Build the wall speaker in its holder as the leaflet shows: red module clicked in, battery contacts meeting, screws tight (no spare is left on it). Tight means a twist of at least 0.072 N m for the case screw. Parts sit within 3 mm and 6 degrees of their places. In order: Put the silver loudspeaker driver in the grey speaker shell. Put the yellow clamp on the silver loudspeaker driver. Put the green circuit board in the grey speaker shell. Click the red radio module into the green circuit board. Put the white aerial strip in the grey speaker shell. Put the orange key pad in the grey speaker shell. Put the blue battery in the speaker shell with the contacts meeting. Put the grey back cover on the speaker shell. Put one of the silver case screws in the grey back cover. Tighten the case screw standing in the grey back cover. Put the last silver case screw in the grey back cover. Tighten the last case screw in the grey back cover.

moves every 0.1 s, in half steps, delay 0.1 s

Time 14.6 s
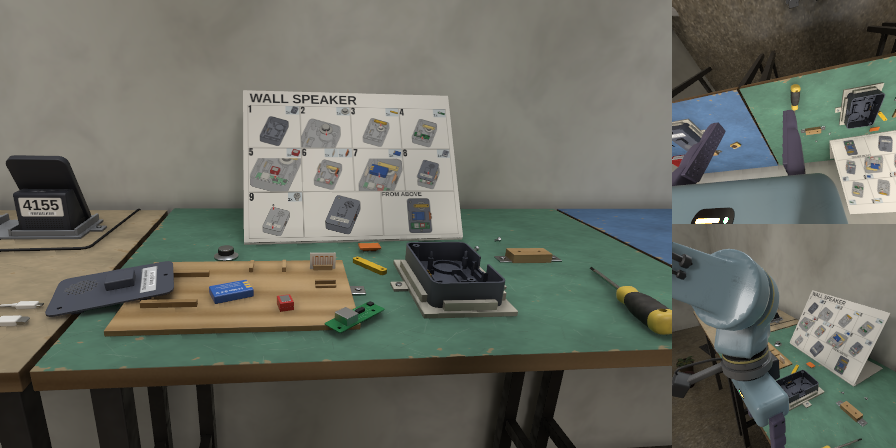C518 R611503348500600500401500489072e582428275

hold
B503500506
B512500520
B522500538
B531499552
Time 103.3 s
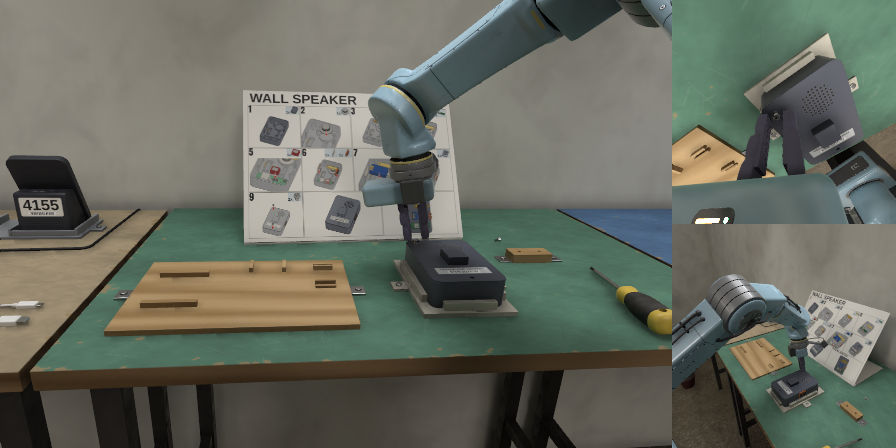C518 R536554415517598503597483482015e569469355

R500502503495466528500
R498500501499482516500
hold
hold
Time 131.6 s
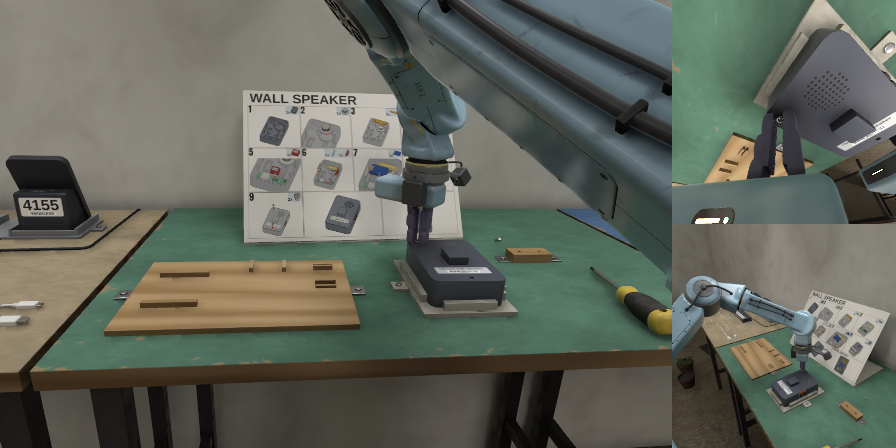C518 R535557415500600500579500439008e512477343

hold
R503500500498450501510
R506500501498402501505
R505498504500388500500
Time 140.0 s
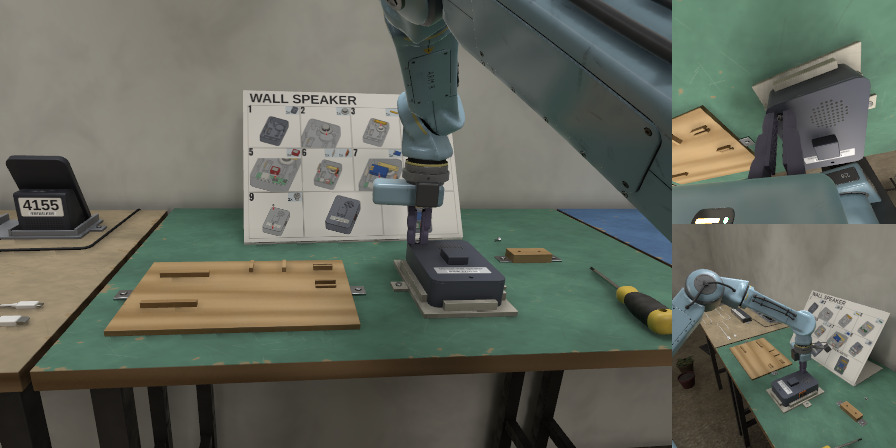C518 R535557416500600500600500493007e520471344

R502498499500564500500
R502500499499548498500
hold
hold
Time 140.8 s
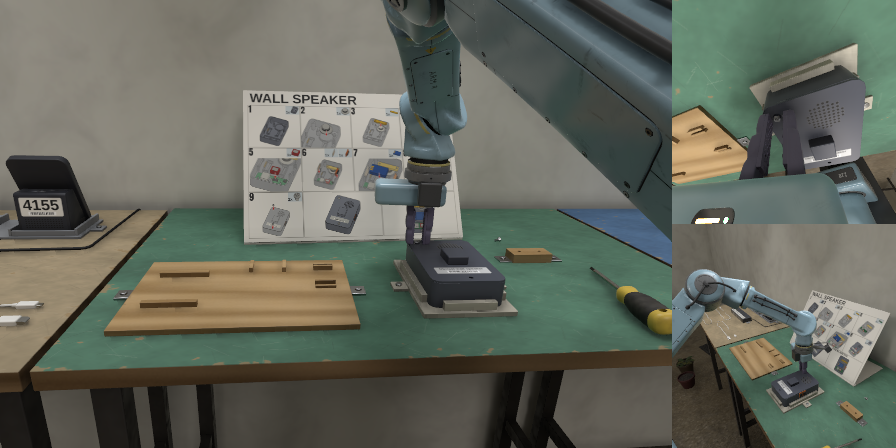C518 R536557416500600500600500504013e520471344

R497500507498396501500
R497500507500396500500
R495498503500396500500
R494500502498394501500
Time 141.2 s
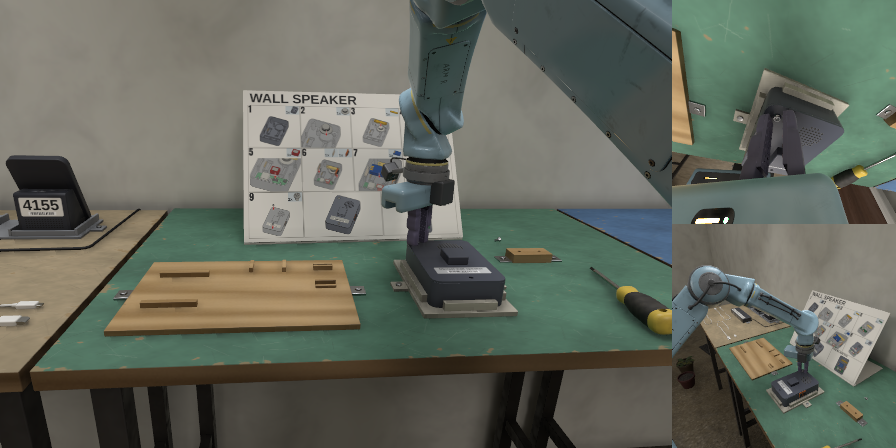C518 R535557417500600500567500574013e528467346

R496500501498396501500
R494500499500404500500
R496500498500440500500
R497500500500478500500
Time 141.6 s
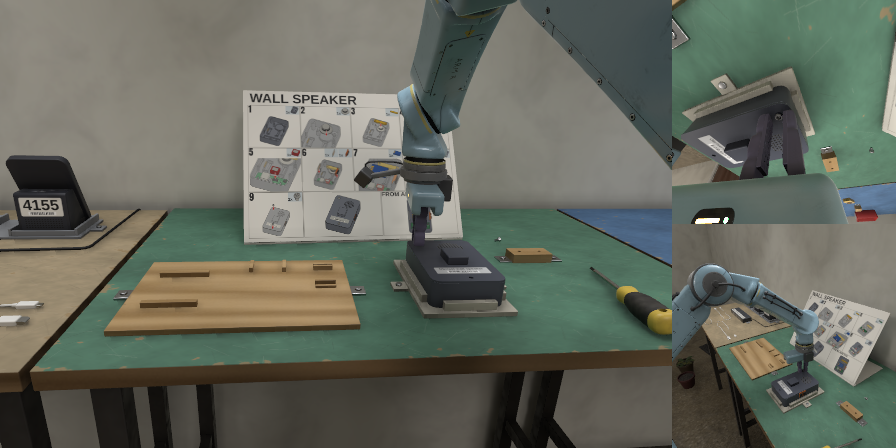C518 R534557417500600500500500600013e536465347

R500500500
hold
R500500500500508500487
R500500497499540498500
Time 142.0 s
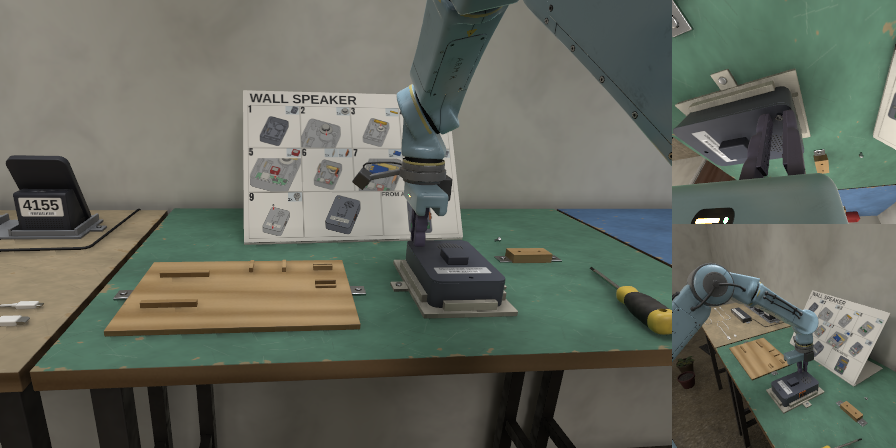C518 R534557417500600500497500600013e537464347

R500500497499574498500
R500500497500588500500
R502500499502592499500
R503500498502594499500
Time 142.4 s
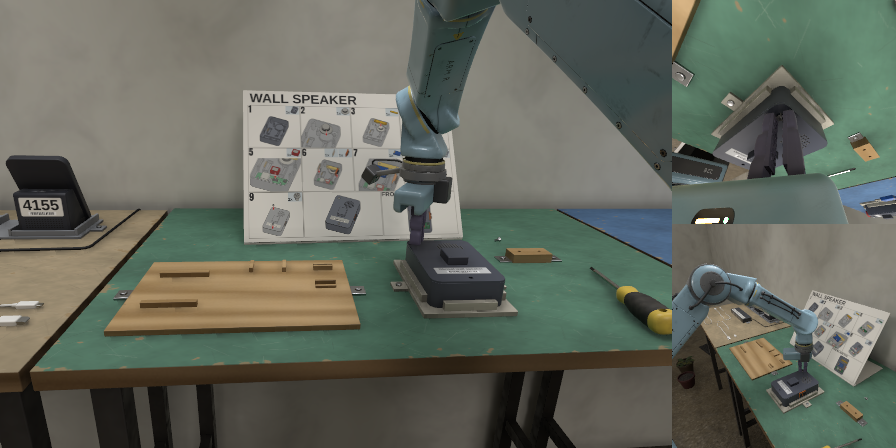C518 R534557416500600500549500587008e532466346

R500500497501586502500
R500500497501554502500
hold
hold
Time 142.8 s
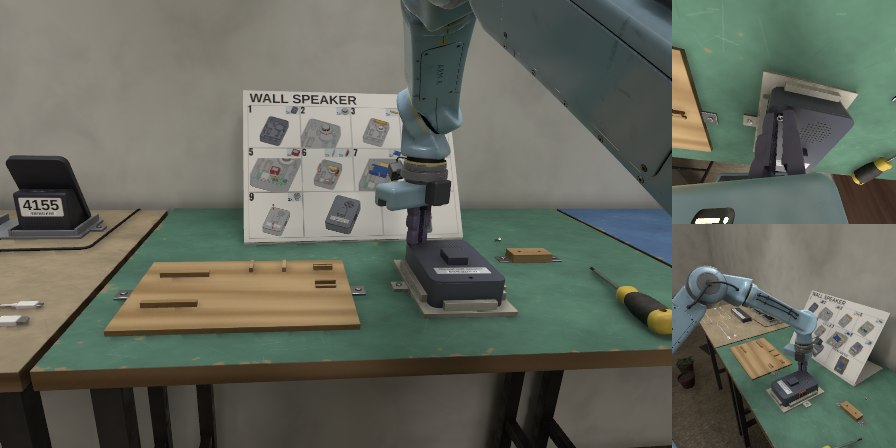C518 R534557416500600500585500553007e526468345

hold
R502500499500536500500
R502500499500564500500
R499500498499546498500
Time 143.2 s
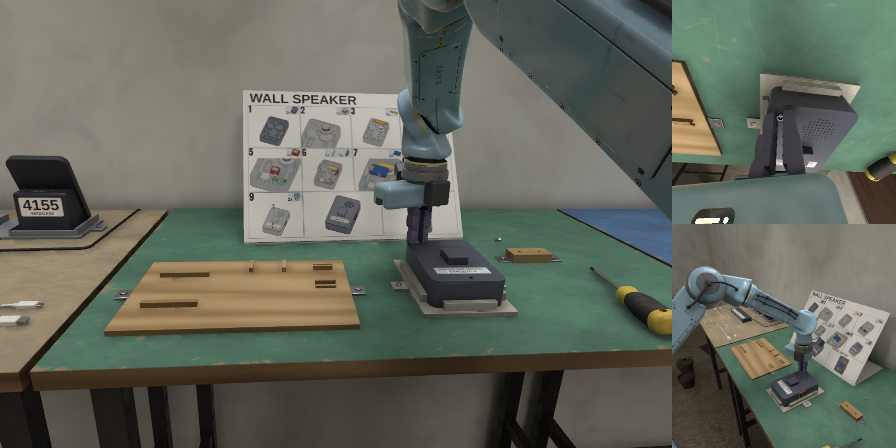C518 R535557416500600500593501537007e524469345

R499500498500516500500
hold
R500500500
R500500500500506500500
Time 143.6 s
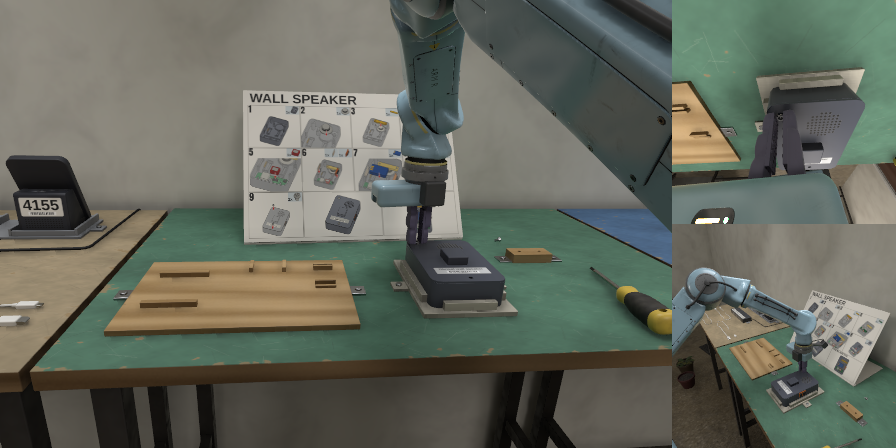C518 R534557416500600500597500524007e522470344

R502500499502534499500
R500500497502560499500
R499500498500546500500
hold
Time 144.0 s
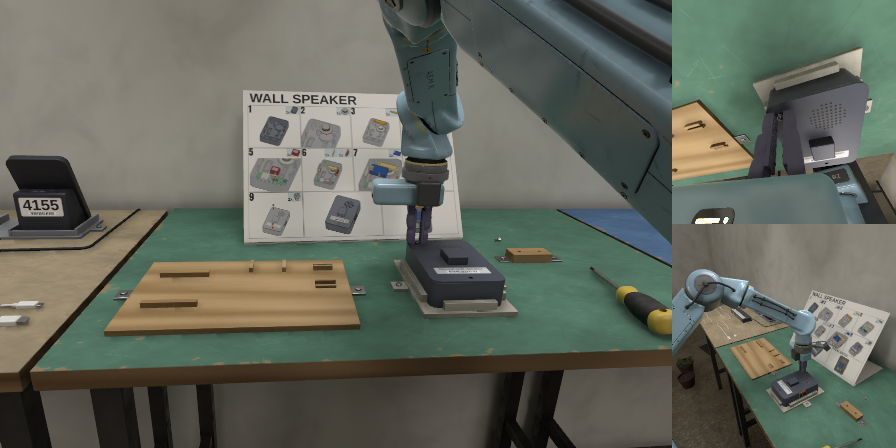C518 R534557415500600500600500496008e519471344

R500500500
R500500500500500500500
R500500500500502500500
R500500500500506500500
R502500499500508500500
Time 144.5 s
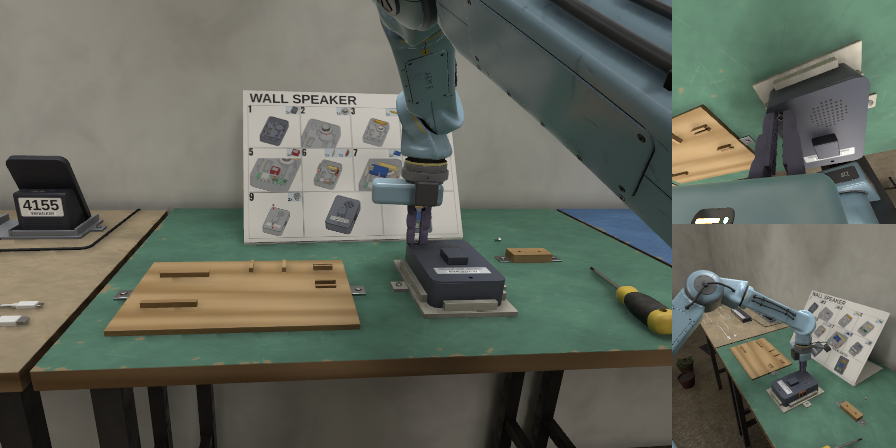C518 R534557415500600500600500493007e518472344

R500500500500498500500
hold
hold
hold
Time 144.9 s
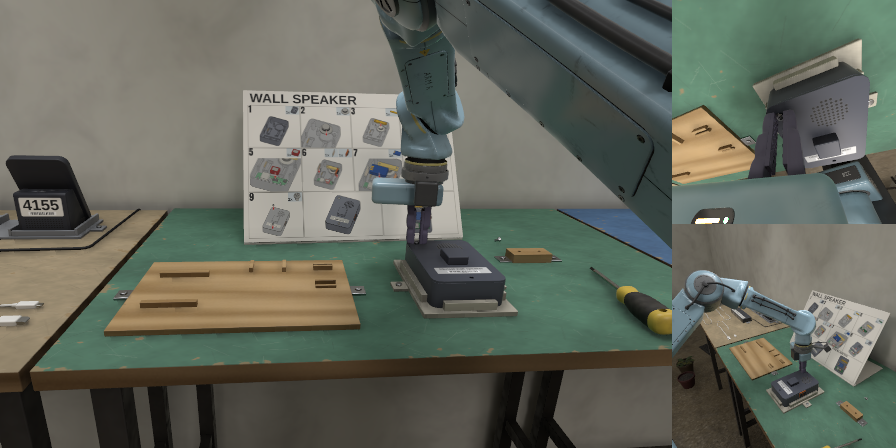C518 R534557415500600500600500492007e518472344

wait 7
R500500500500502500500
R500500500500514500500
R500500500500524500500
R500500500500526500500
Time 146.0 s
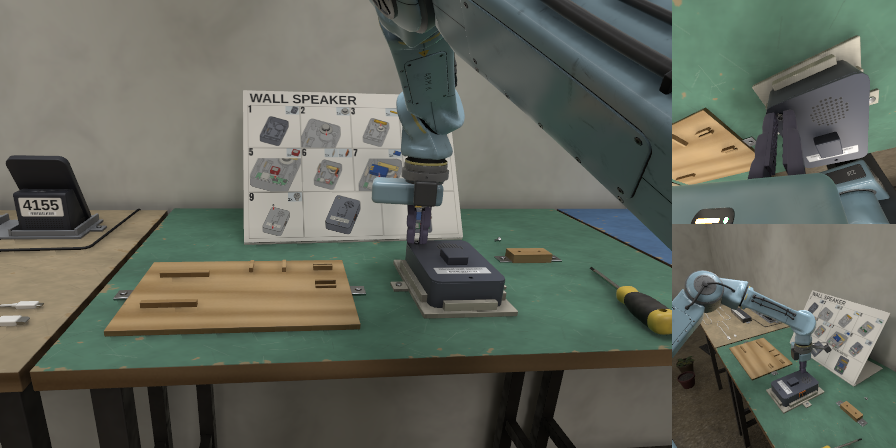C518 R535557415500600500599500486007e518472344

R500500500500520500500
R500500500500512500500
R500500500500510500500
R500500500500510500500
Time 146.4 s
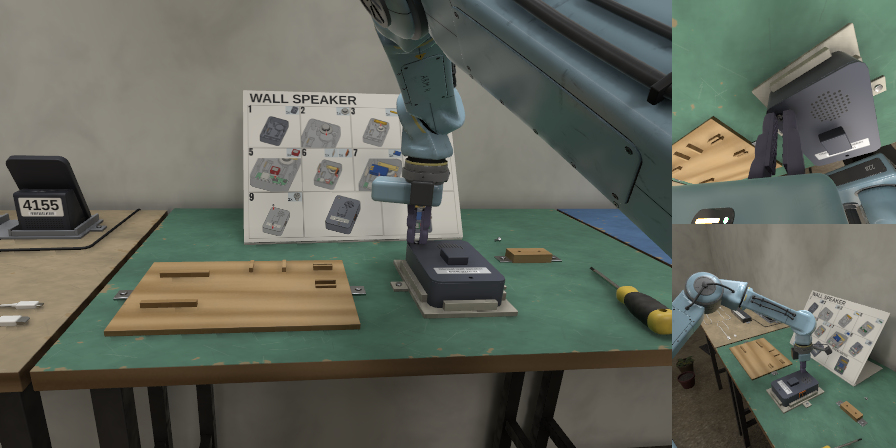C518 R535557415500600500596500473007e516474343

R498500501500510500500
R500500500500510500500
R500500500500510500500
R500500500500508500500
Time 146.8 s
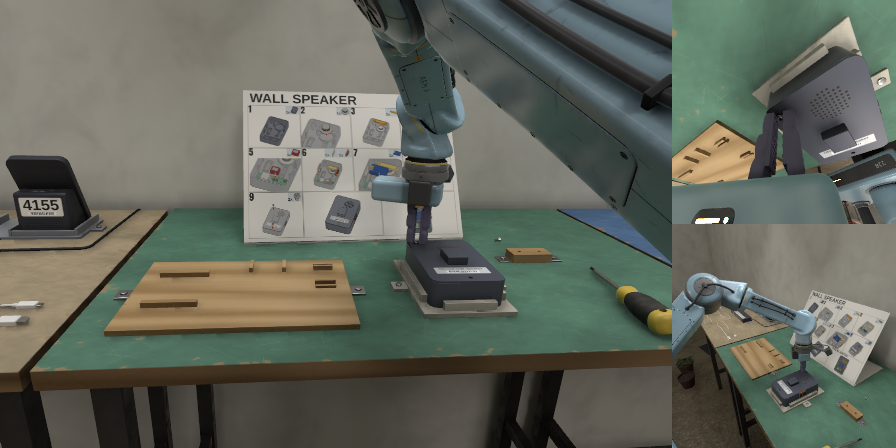C518 R534557415500600499594500466007e516474343

R500500500500510500500
R500500500502518499500
R500500500502518499500
hold
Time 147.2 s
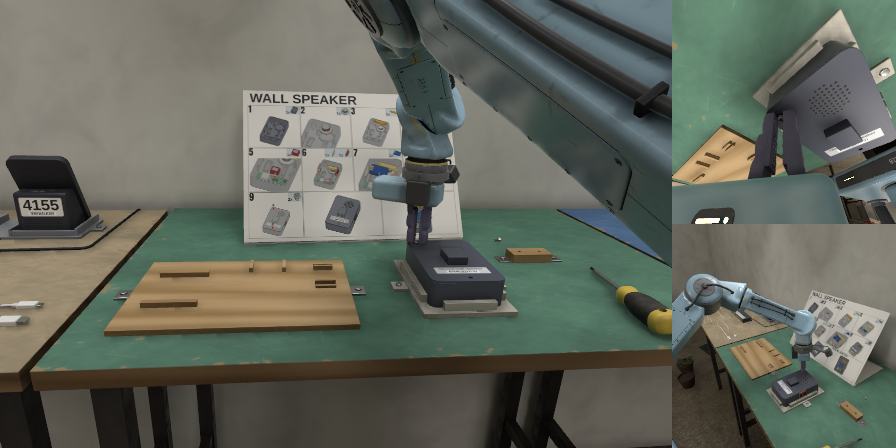C518 R535557415500600500590500456007e514475343

hold
hold
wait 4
R500500500500500500510
R500500500500500500507
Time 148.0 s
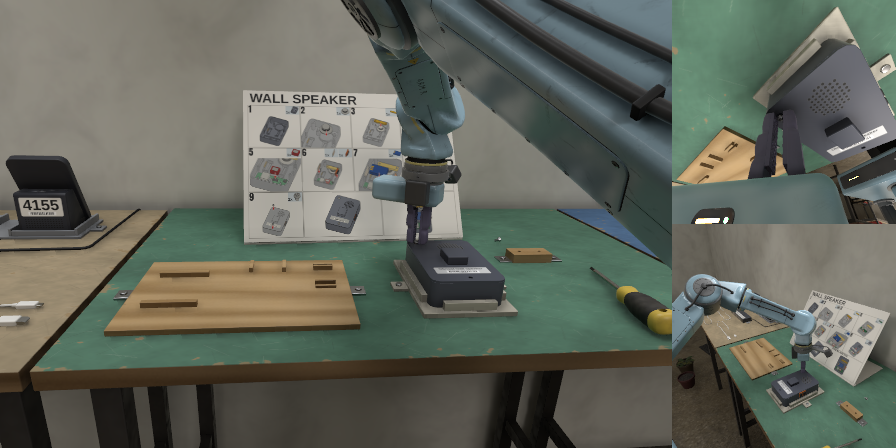C518 R535557415500600500589500454007e514476343

hold
hold
hold
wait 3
R500500500500496500500
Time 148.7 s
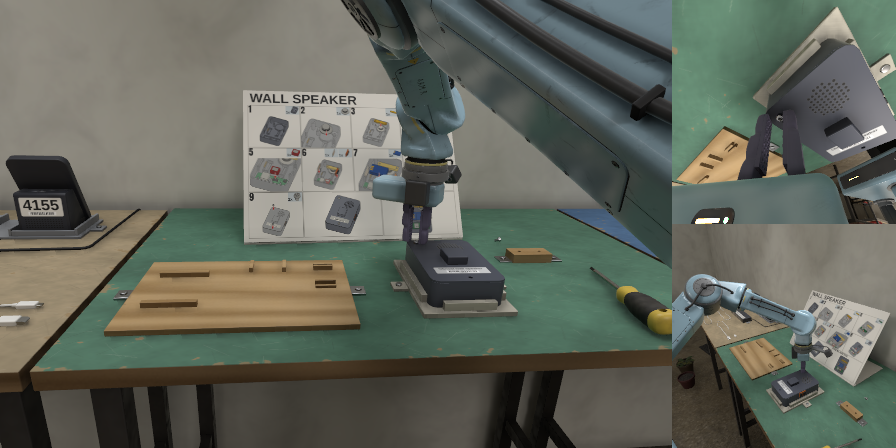C518 R535557415500600500589500454014e514476343

hold
R498500501
hold
hold
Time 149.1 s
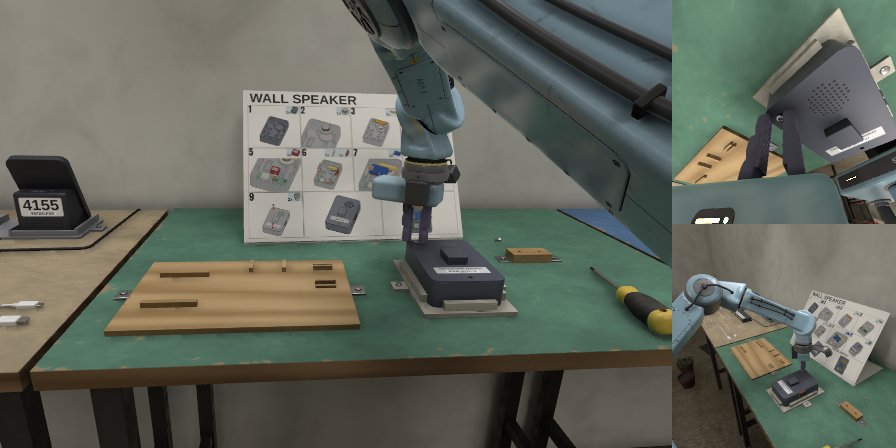C518 R535557415500600500590500456014e514476343

hold
R500500500500500500486
hold
hold
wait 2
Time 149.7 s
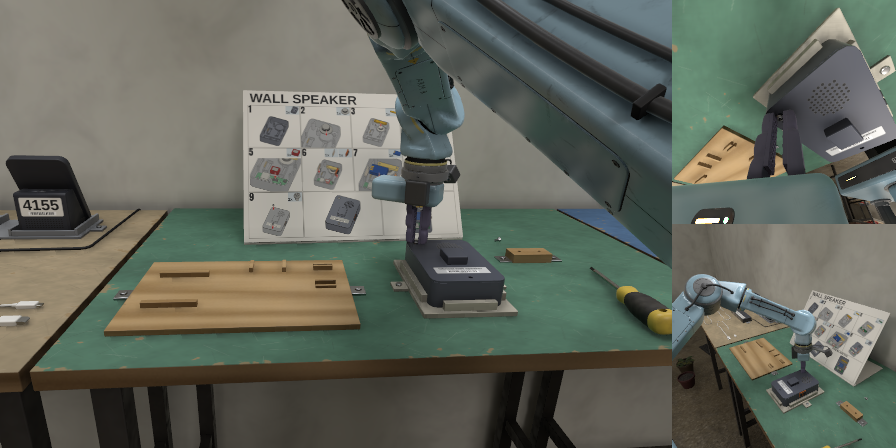C518 R534557415500600500590500456008e514476343

hold
hold
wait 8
R500500500500502500500
R500500500500508500500
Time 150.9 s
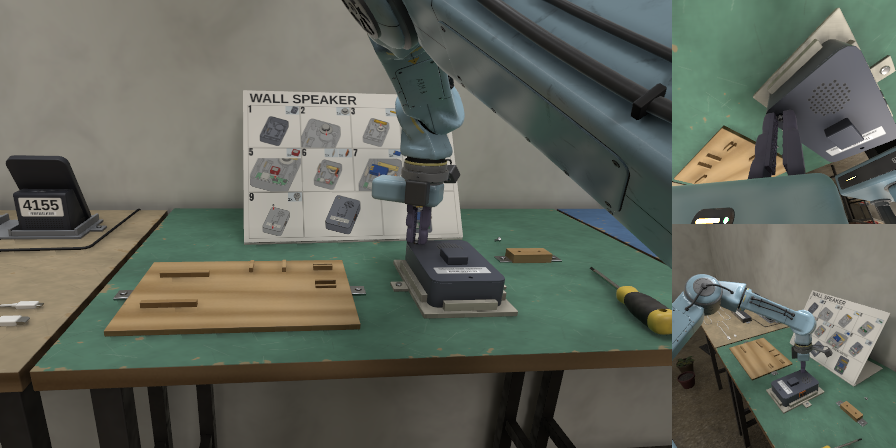C518 R534557415500600500590500456007e514476343

R499500498500512500500
R497500500500514500500
R500500500500498500500
hold
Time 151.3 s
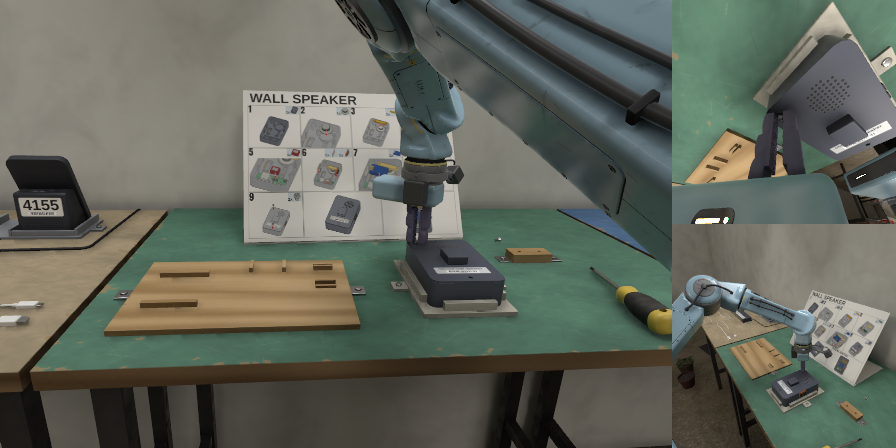C518 R534557415500600500586500450007e513476343

hold
hold
hold
R500500500500500500510
R500500500500500500507
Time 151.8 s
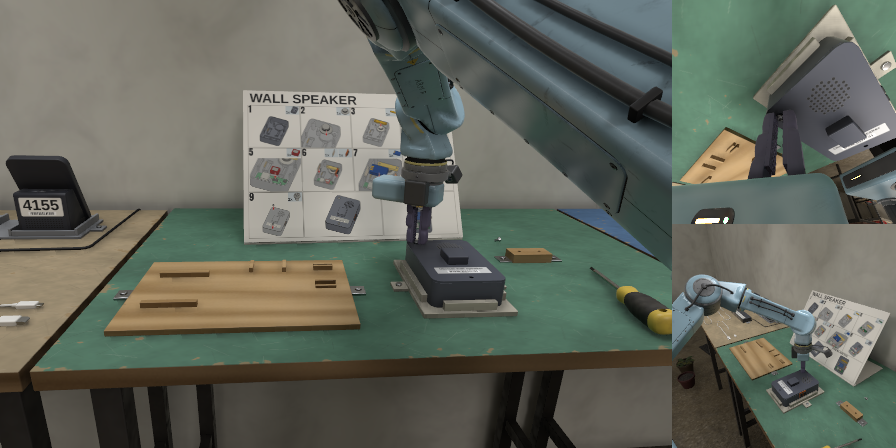C518 R534557415500600500588500453007e514476343

hold
hold
hold
R501470502500498500500e493498493
R504442502500490500508e492492489
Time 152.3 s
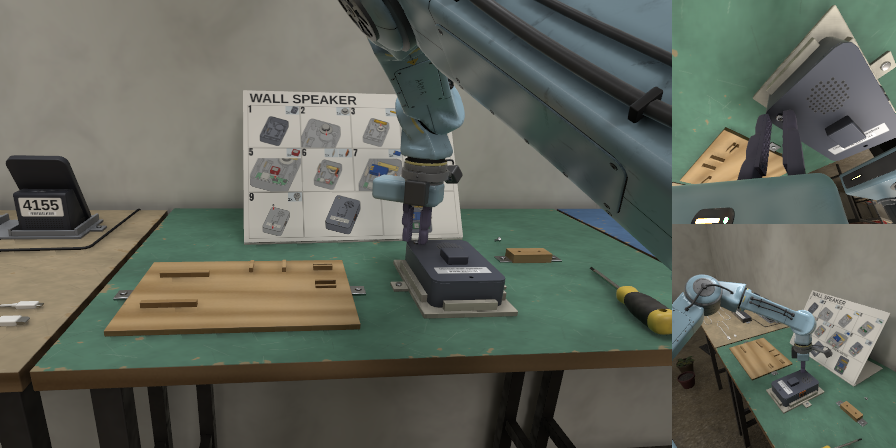C518 R535557415500600500588500453014e514476343

R511452509500458500500e513484498
R521480517500426500500
R528496522500412500500
R529502521500408500500
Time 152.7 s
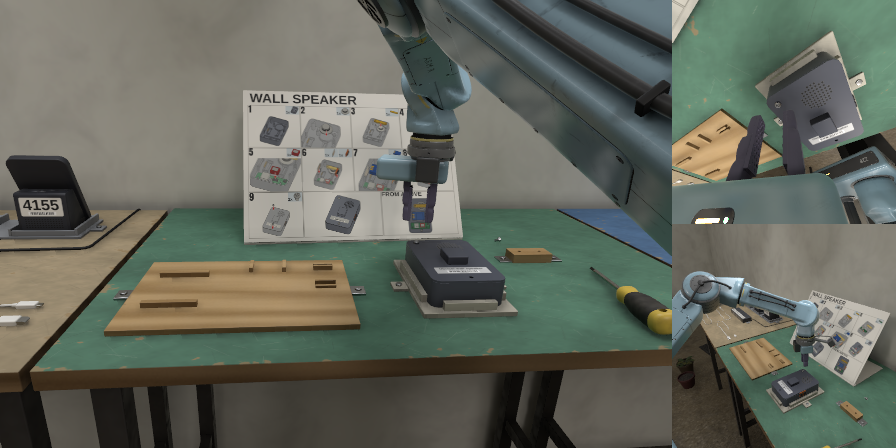C518 R537548417500600500598500481022e516473343

R527508520500410500500
R527508520500410500500
R527506520500410500500
R527506520502410499500
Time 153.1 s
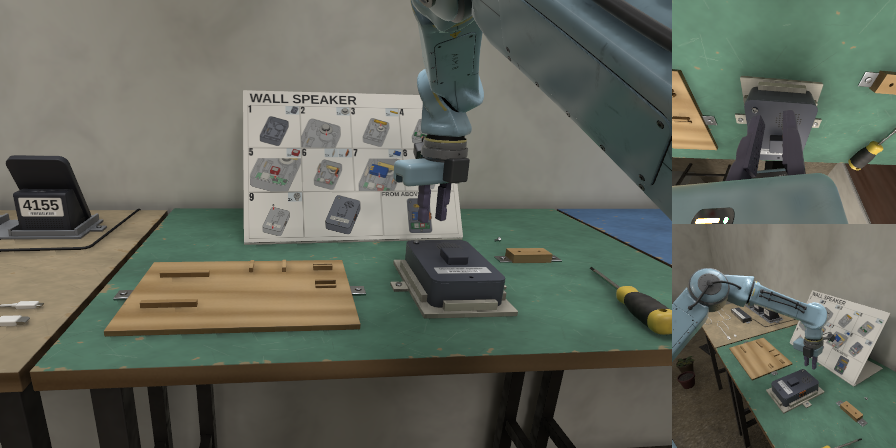C518 R543549422500600501587499548022e527470347

R528508519502410499500
R527508520500410497500
R527506520500410497500
R527506520500410497500
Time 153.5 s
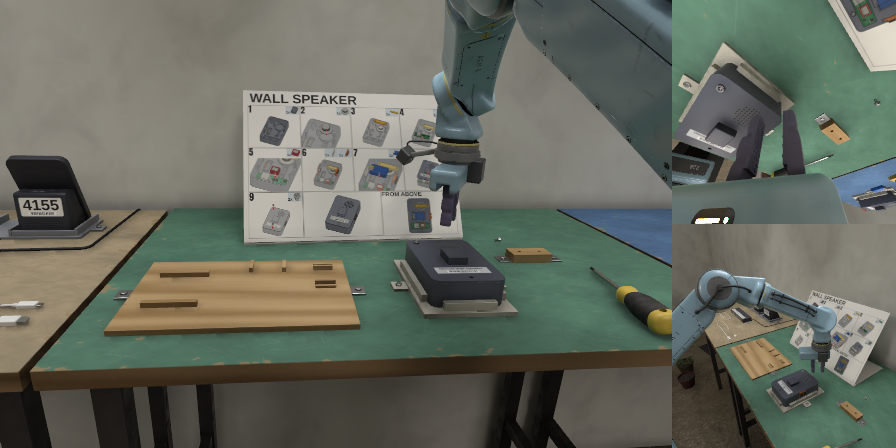C518 R549551427500600503536498593022e538469351

R528508519499410498500
R527508520499410498500
R527508520500408497500
R528508519502408496500
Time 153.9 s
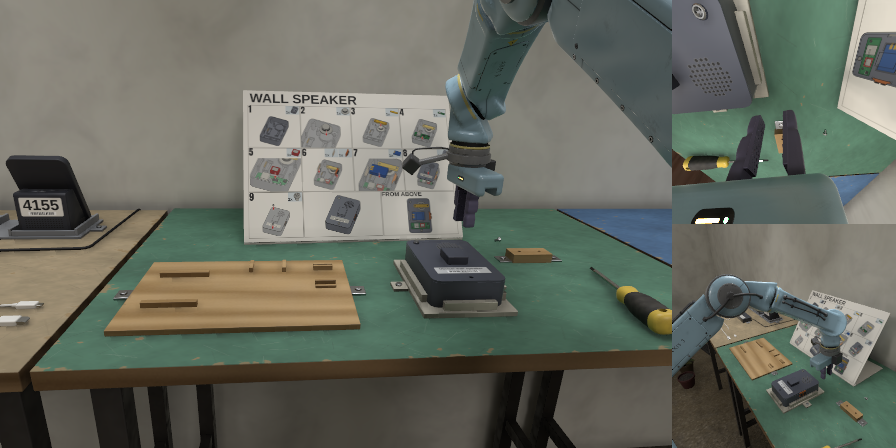C518 R555552431500600503469497595022e548470355

R527508520500410497500
R527506520500410497500
R527506520502410496500
R528508519502408496500
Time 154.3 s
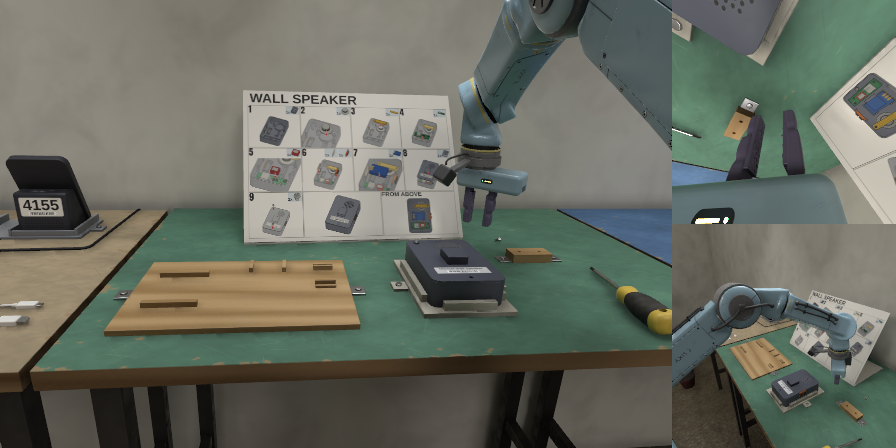C518 R561554436500600504415497553022e558473358

R528508519499408496500
R527506520501410494500
R525508522502410496500
R527508520502410496500
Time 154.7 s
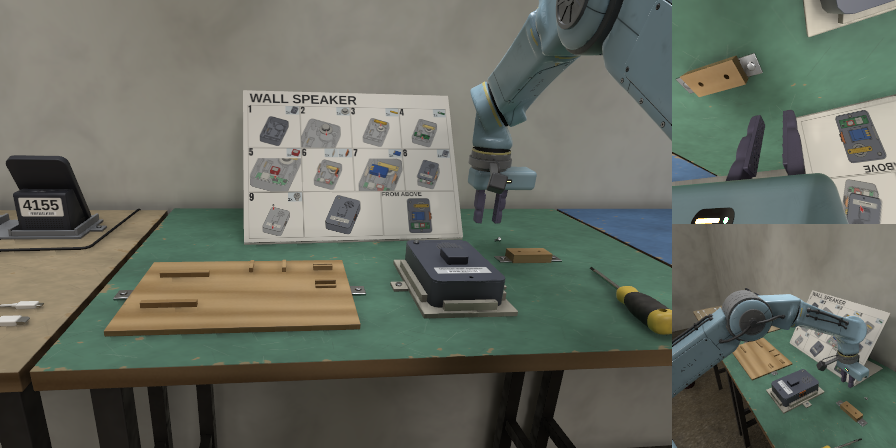C518 R567555440500600505401501486022e566477361

R529508521501410494500
R527506520501410494500
R527508520501410494500
R528508519501410494500
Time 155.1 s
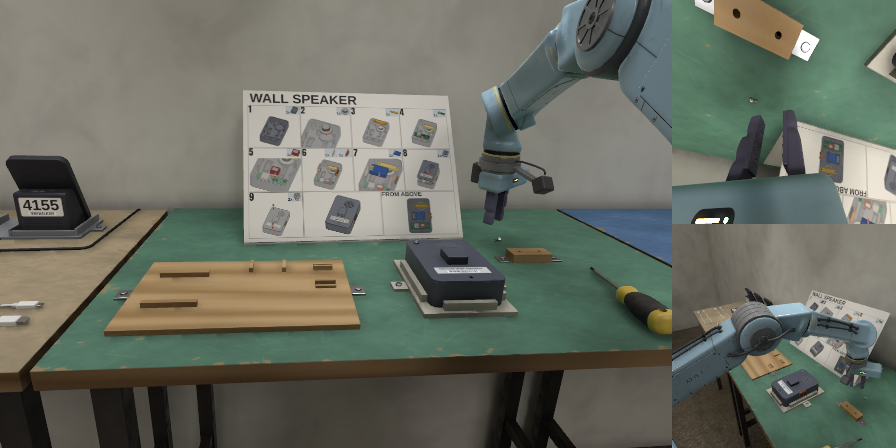C518 R573557445500600506432504427022e574484363

R527508520501410494500
R525512519501414494500
R519524513502436496500
R511532509502462499500
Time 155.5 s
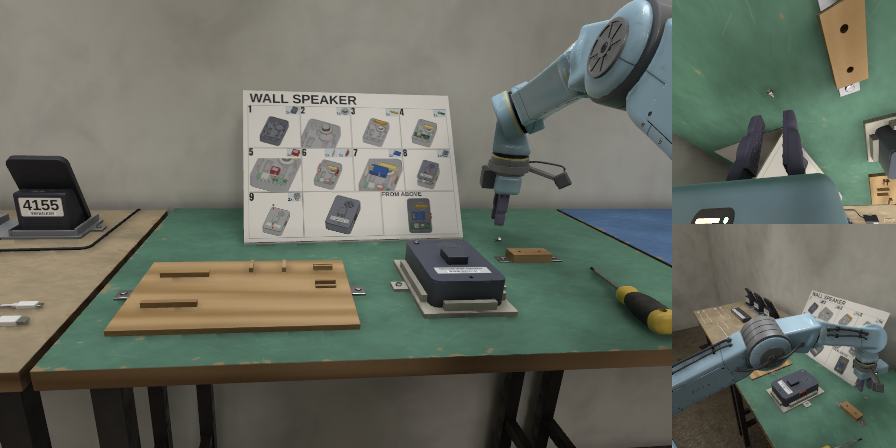C518 R579559449500600507492507401022e579491366

R505522504502482499500
hold
R500498500500500500500
hold
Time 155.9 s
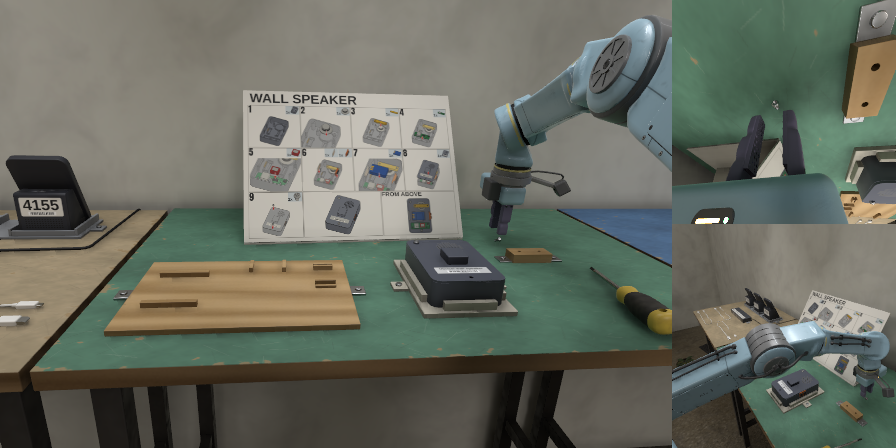C518 R580563451499600508511508401022e581494367

hold
R506504501500502500493
R511508505500504500500
R513510505500506500500
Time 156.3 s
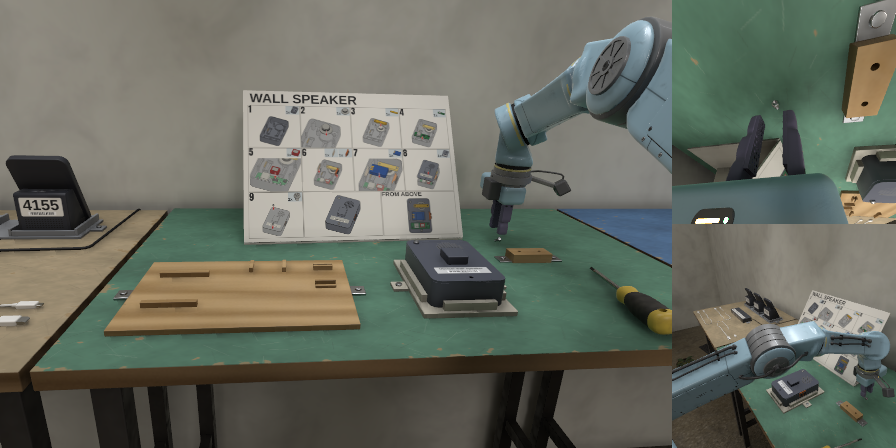C518 R581563451499600508510508401022e581495367

R511510505
R508516504500502500500
R502520503
R500516503
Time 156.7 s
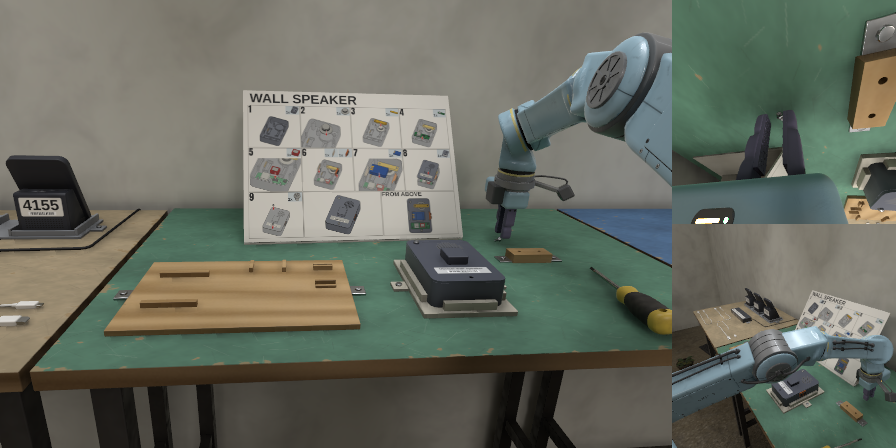C518 R583566452499600508507508401015e581498368

R500510503
hold
hold
R500500500500500500484
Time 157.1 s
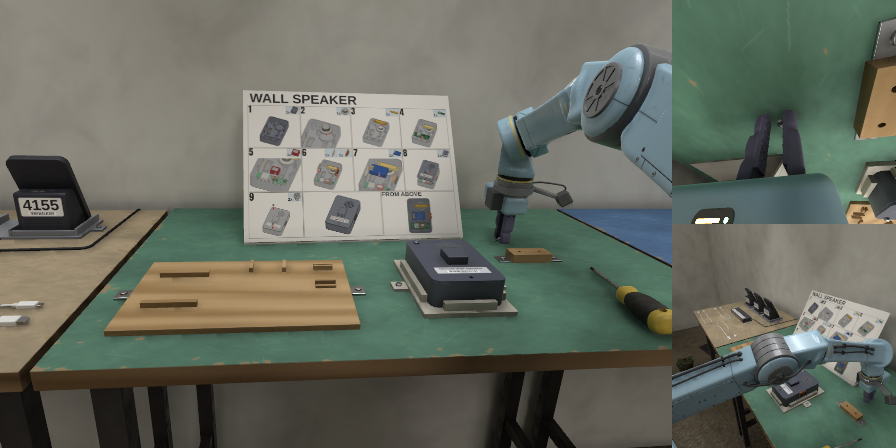C518 R583569452499600508507508401015e581500369

hold
hold
hold
hold
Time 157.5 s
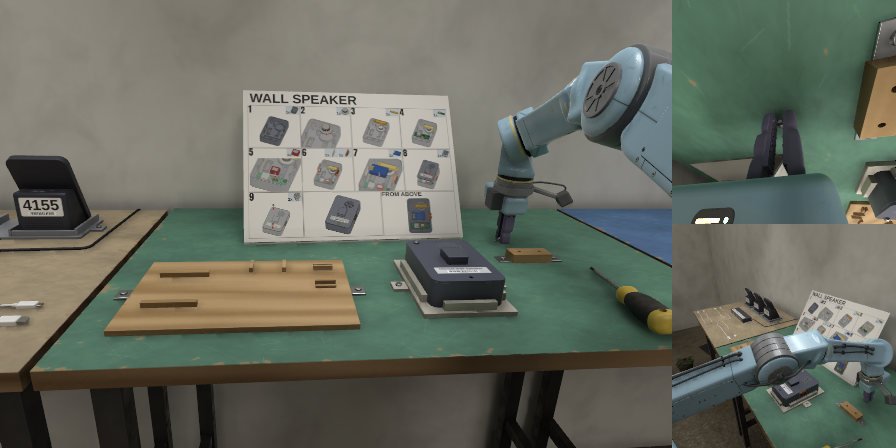C518 R583569452499600508507508401008e581500369

hold
hold
hold
R498470497500500497500
R496444491501500494500
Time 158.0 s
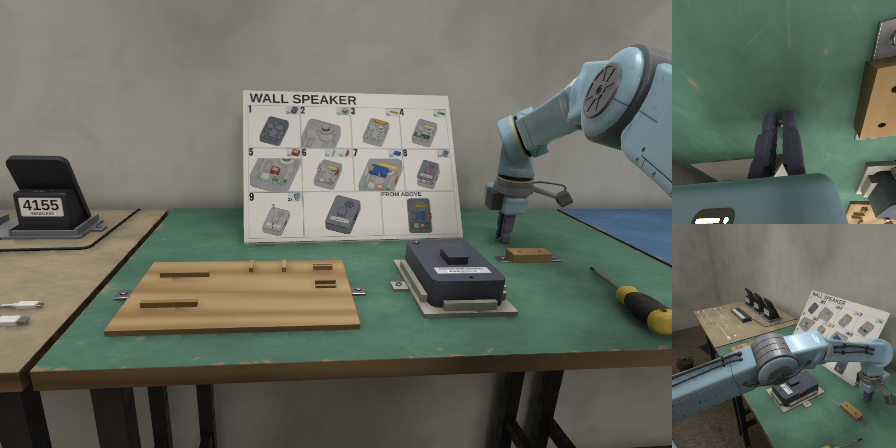C518 R583568452500600508507508401008e581500369

R486450473501500487500
R477476457500500478500
R472482449500500476500
R471480442500500473500
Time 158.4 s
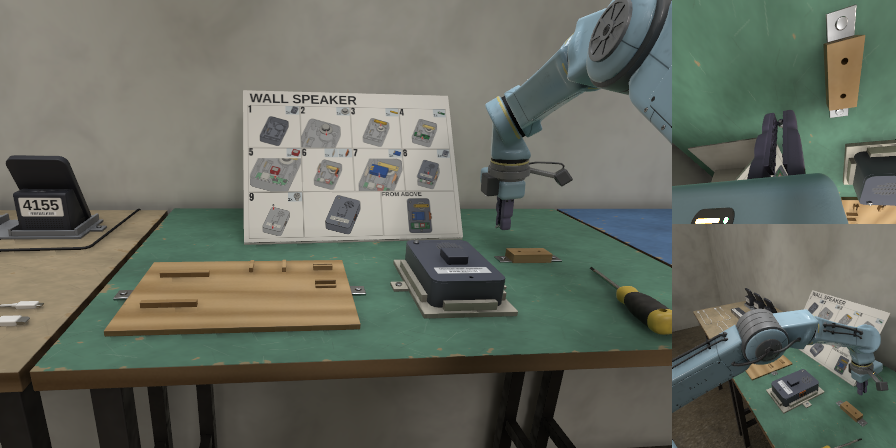C518 R579559445511599508508508401008e577486364

R464480428499500464500
R455480414499500457500
R451480405501502453500
R449478399502502450500
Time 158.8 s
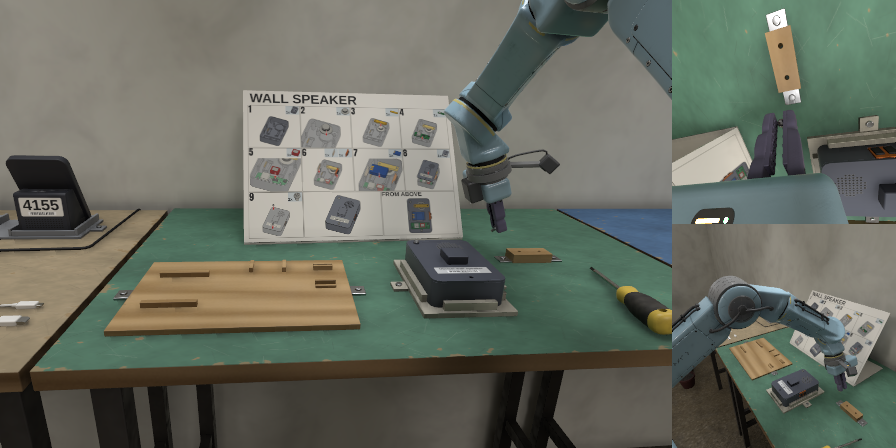C518 R571555429538592509509506401008e563469355

R445474397500500448500
R444474400499500447500e393474448
R444474400499502447500
R443476398500502448500
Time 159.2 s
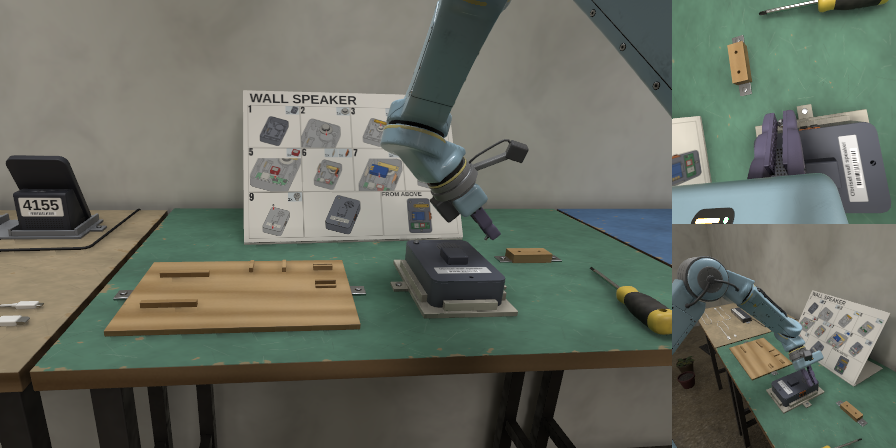C518 R560550406570571510511504401008e539459343

R445482404500502451500
R449494413498502455500
R465518444498502470500
R484534474500500486500
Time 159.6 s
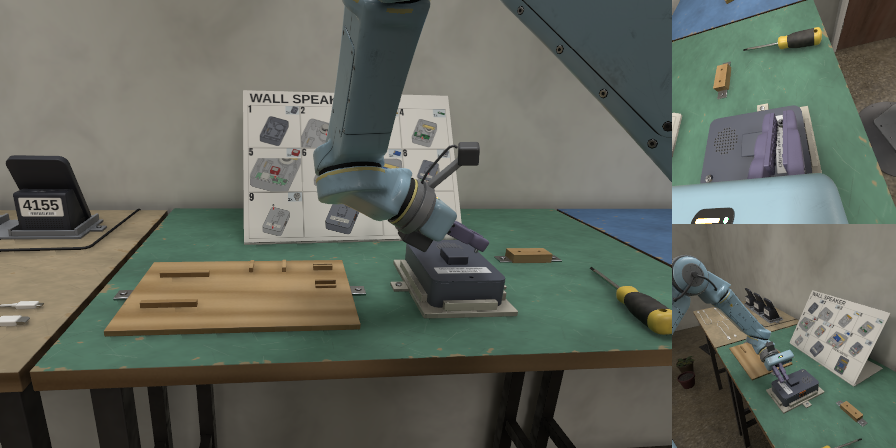C518 R549548386589544510510500401008e519460333

R497528492
hold
R497502500500500500500
R498500501
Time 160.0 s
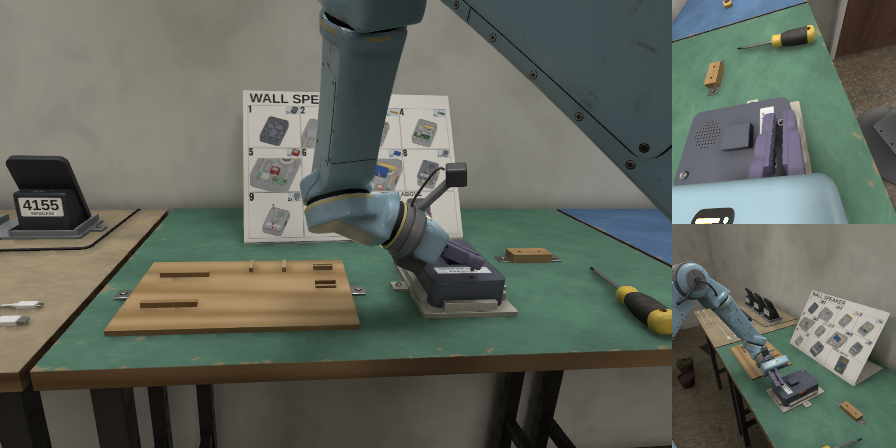C518 R549552384591541509510500401008e514465334

hold
R501504502
R500508503
R500510503
